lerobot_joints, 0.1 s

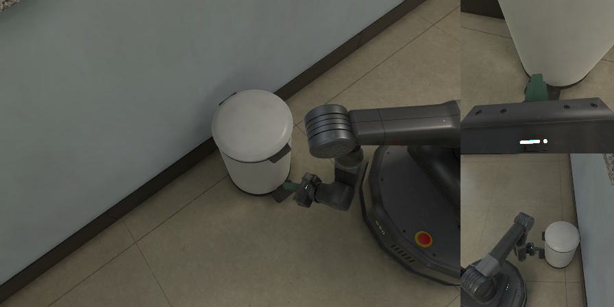R joints -71 93 95 -149 61 5, 269 475 152, 64 49 -59, 61 -79 0, 0. Torso joints 28. Camera -82 664 1332, 43 -4 -90, -38 -91 -14
{"j1.pos": -71.0, "j2.pos": 92.6, "j3.pos": 95.2, "j4.pos": -149.3, "j5.pos": 60.8, "j6.pos": 5.0, "grip.pos": 0, "t1.pos": 27.6}

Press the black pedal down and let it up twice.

{"j1.pos": -69.4, "j2.pos": 99.3, "j3.pos": 88.8, "j4.pos": -153.2, "j5.pos": 61.8, "j6.pos": 4.6, "grip.pos": 0, "t1.pos": 27.6}
